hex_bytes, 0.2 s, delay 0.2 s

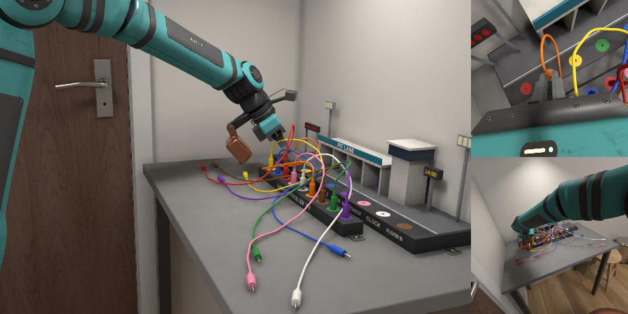R 146 291 1144, 58 82 1, 3 0 -100, 10. Camera 342, 0 25 97, 100 -1 0

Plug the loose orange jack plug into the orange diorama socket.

8008008007FA8057FFD05
